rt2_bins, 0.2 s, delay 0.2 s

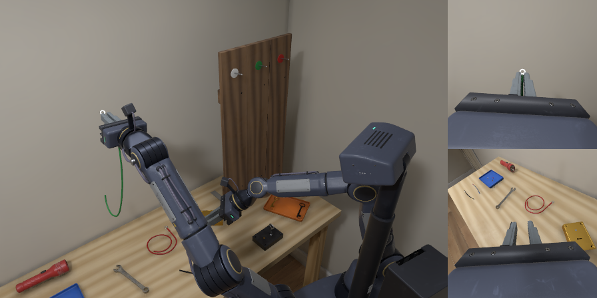R 397 277 925, 32 73 -60, 88 -47 -10, 22. L 505 507 1338, 97 25 7, 26 -96 -12, 5. Base. Camera -392 578 1760, 76 -36 -54, -45 -89 -4

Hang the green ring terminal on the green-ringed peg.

0 124 117 131 131 129 130 203 121 121 123 130 124 128 255 128 128 128
